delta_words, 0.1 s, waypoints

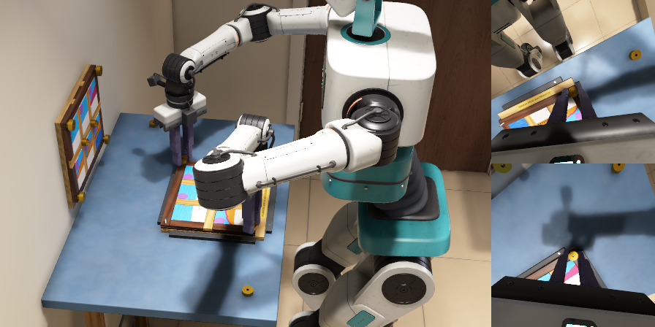R -143 1165 1560, 0 100 0, 73 0 68, 24. L 31 1164 1310, 1 100 0, -41 0 -91, 24. Base. Camera 1207, 1 60 80, 100 -1 0

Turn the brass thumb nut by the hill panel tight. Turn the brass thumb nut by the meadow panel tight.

R up 1 cw 16 close 14 L left 1 up 1 cw 16 close 14 B500500500
